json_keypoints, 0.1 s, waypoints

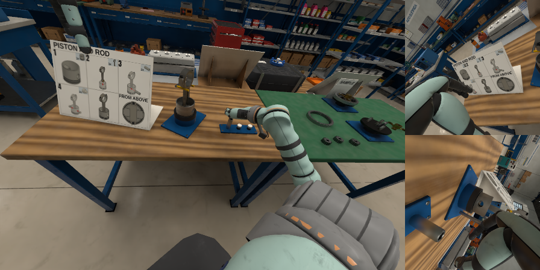R 445 -483 117, 70 -55 -45, 60 80 -4, 21, tips 13 16 105, 12 63 106, 5 37 63. L 464 -58 398, 0 0 -100, -100 0 0, 81, tips 13 10 103, 18 -89 104, 3 -90 105. Base. Camera 158 -54 463, 50 -47 -72, -59 -80 11
{"right": {"points": [360.8, -416.7, 170.6, 432.5, -499.6, 117.6, 457.5, -466.7, 116.1], "thumb": [12.8, 15.7, 104.8], "index": [12.5, 62.6, 105.7], "middle": [5.2, 36.6, 62.7]}, "left": {"points": [463.8, -58.4, 517.5, 413.3, -58.2, 397.6, 513.9, -58.2, 397.4], "thumb": [12.7, 10.3, 103.3], "index": [17.8, -89.0, 104.3], "middle": [3.5, -89.5, 105.3]}, "base": [0.0, 0.0, 0.000]}

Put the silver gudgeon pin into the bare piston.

{"right": {"points": [360.5, -423.8, 168.1, 421.2, -509.3, 106.1, 449.0, -479.8, 105.9], "thumb": [12.9, 15.9, 105.0], "index": [13.3, 62.7, 105.7], "middle": [5.0, 36.2, 63.5]}, "left": {"points": [463.7, -58.2, 517.6, 413.2, -58.1, 397.7, 513.8, -58.1, 397.6]}}
